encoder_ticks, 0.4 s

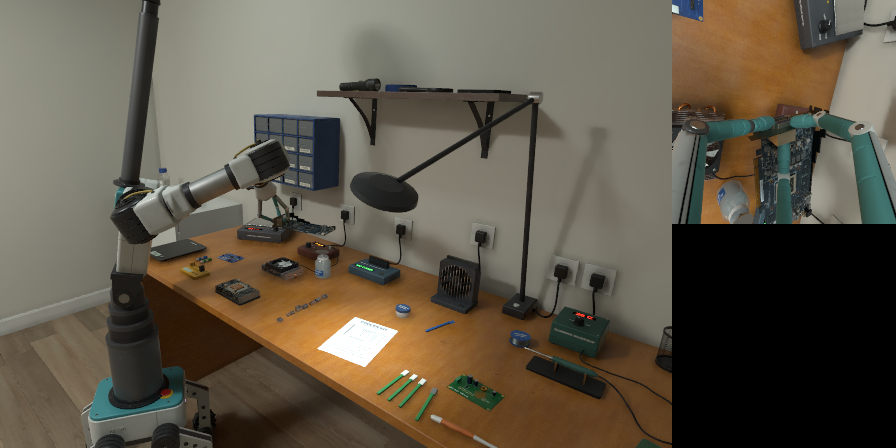R joints 128 14 -100 103 -92 56 -101, 552 202 935, 40 41 -82, 86 14 49, 24, tips 0 -19 197, 15 7 198, -18 10 198. Torso joints 195. Base. Camera 244 -1414 1415, 31 91 -29, 95 -31 2
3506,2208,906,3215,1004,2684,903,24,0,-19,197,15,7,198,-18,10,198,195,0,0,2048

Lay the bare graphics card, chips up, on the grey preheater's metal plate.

3510,2188,905,3206,1001,2691,911,9,0,1,190,-15,-10,183,17,-6,182,195,-39,56,2128
